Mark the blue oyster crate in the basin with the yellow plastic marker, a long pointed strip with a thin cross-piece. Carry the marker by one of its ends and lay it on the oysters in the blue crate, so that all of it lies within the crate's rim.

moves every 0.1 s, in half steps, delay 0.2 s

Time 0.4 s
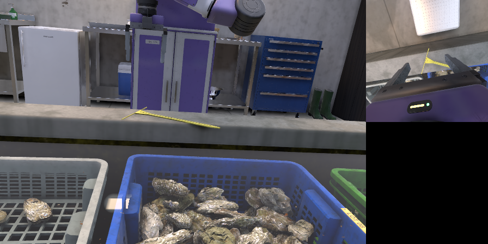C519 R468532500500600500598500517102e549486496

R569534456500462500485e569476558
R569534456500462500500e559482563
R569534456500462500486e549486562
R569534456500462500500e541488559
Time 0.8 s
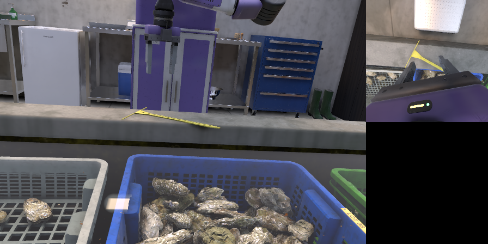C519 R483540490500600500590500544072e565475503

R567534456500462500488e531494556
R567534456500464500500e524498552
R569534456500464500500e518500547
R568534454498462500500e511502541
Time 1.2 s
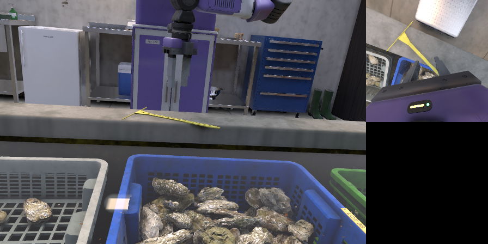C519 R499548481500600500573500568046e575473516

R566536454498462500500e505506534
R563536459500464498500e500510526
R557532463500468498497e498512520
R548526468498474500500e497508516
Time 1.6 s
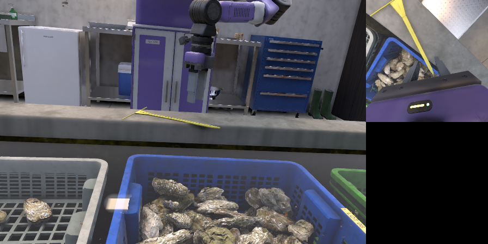C519 R515557471500600500550500586046e577473526

R534522477498482500500
R521512486500490498500
hold
R500498500
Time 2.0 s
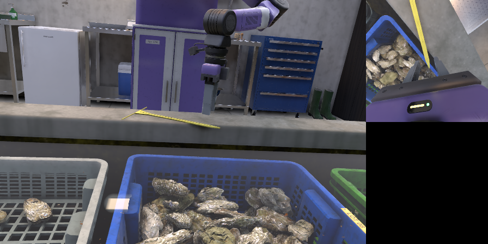C519 R524563465500600500534500594043e577475529

hold
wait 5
R498496500
hold
hold
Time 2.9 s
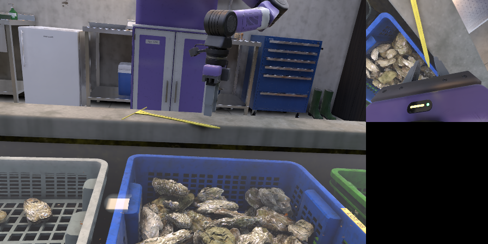C519 R525563464500600500534500594043e576476529

R498502502
R498518502
R498536502500500500489
R498538500
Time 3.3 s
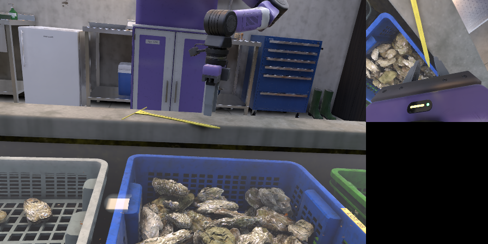C519 R525563464500600500534500594043e576476529

R498534500498500500487e494510500
R500526500
R500518500
hold
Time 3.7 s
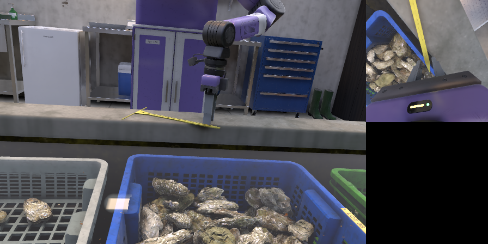C519 R524571464500600500534500594030e574479529

R498500502
hold
hold
R500498500500500500481
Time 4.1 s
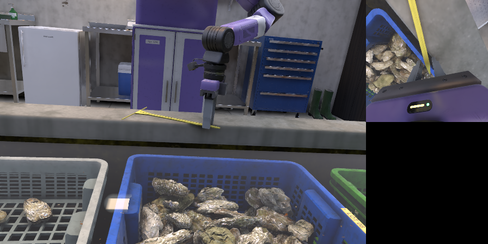C519 R524574464500600500534500594030e573480529

hold
hold
hold
R498498500500500500496
hold
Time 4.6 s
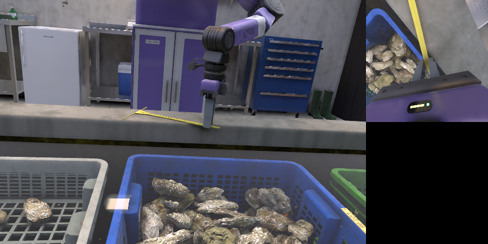C519 R524574464500600500534500594014e573480529

R498490500500500500496
R500476500
R502458496
R501440490e515476489
R502440482e514474481
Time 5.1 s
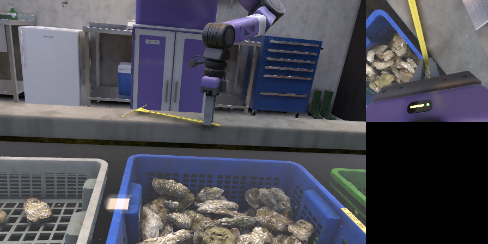C519 R525571464500600500534500594014e574479530

R504452472e508480475
R502470474
R501486486
hold
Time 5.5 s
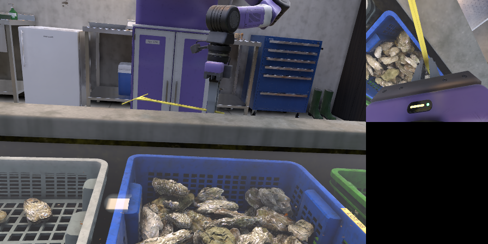C519 R525559459500600500534500594014e577475526

hold
hold
R514502479500494502500
R527506458500486502500
R528516455500476502500
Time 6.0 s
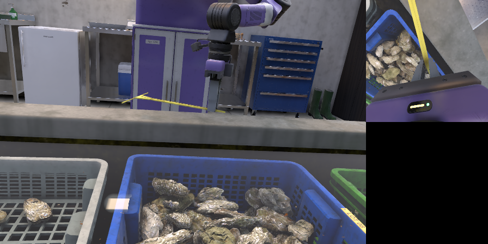C519 R526559458500600500534500594014e577474525

R525528462498468504500
R521532466496464504500e482522500
R517532468496462504500
R516532471496462502500
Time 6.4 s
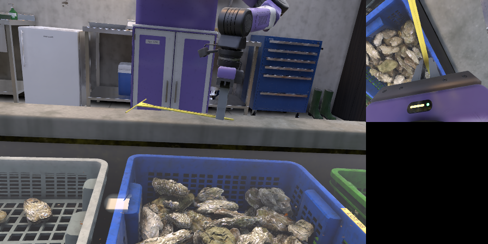C519 R532563449497600500517500599014e574477522

R514534475496464502500
R514536475496464504500
R516536475496462504500
R514536477496462502500
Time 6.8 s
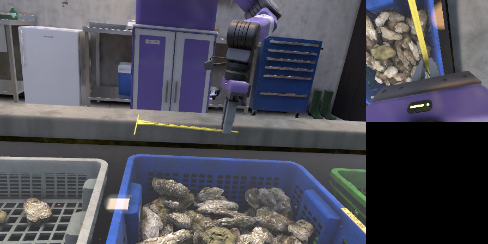C519 R536571443495600497488503599014e569483522

R512536477494464502500e478520498
R512538477494464502500
R514538477494462500500
R512540479494462500500
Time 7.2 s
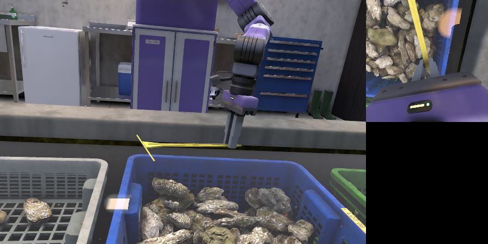C519 R539580437494600493460504591014e563488522

R512538481494464502500
R512538481494464502500
R512540481496466500500
R511548483496470498500
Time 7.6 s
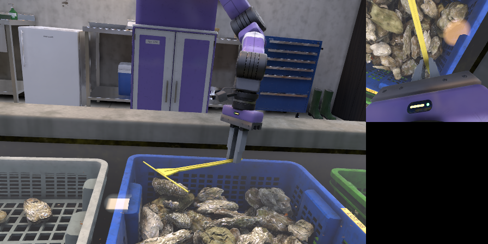C519 R542589432495599487435506576014e556493521

R511554483496476498500
R509558485496486500500
R507556489498494500500
R504548496
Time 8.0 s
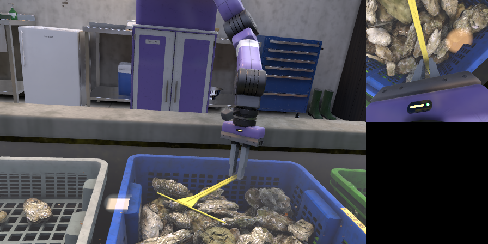C519 R545601428498599484419508558014e549496516

R502538498
R500528498
R502518500
R500508500
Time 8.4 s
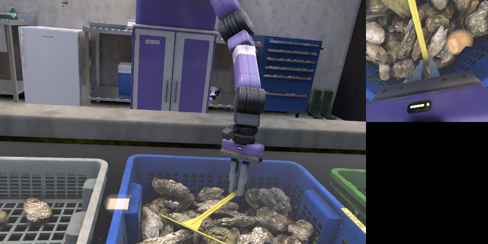C519 R546612427498599483418508556014e544496508

hold
R500498500
hold
R500498500500500498520
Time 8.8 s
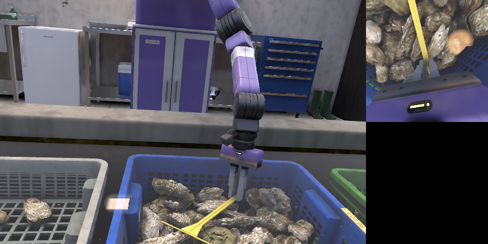C519 R546615427498599483418508556014e542496505

hold
hold
hold
R498494500
R498478500
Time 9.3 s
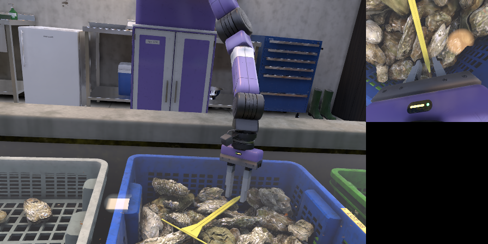C519 R546615427499599483418509556034e542496505

R500458502
R498436502500500502500
R498420502502500502507
R499410506506500500500
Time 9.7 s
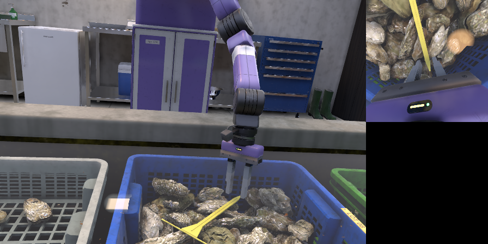C519 R546611427499599483418509556034e545496509

R497406510510500499539e541480515
R495404514514500499500
R494406521516500499540
R490408529516500499531
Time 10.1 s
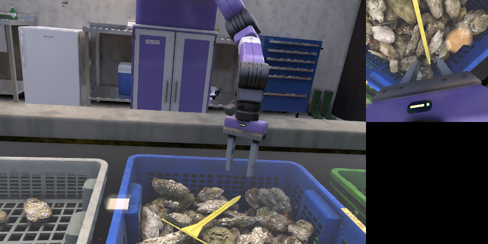C519 R546592428499599487418507556062e553494516

R487414535514502499516
R487432537510502499500
R487454535506500501500
R490476523504500502500
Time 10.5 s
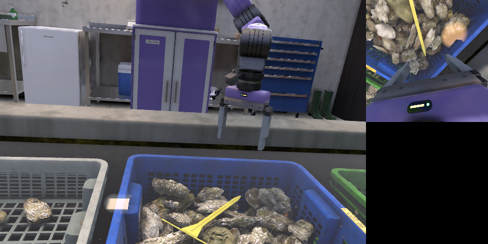C519 R544572434500600497418502557110e560490519

hold
hold
hold
hold
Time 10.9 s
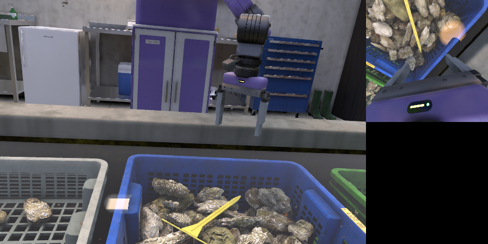C519 R542566438500600500418500557110e561490522

hold
hold
hold
hold
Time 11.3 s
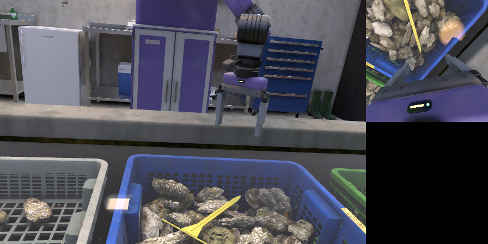C519 R542566438500600500418500557110e561490521

hold
hold
hold
hold
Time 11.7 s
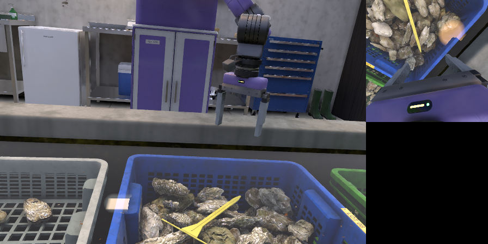C519 R542566438500600500418500557110e561490521

hold
hold
hold
hold
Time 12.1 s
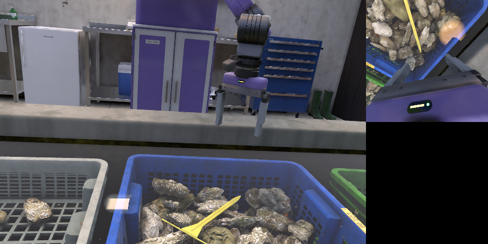C519 R542566438500600500418500557110e561490521

hold
hold
hold
hold
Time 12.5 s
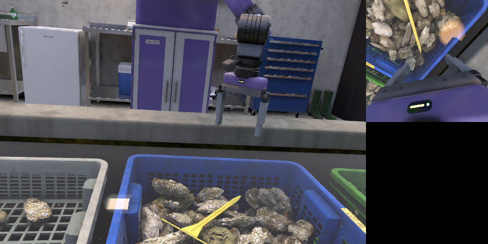C519 R542566438500600500418500557110e561490521

done
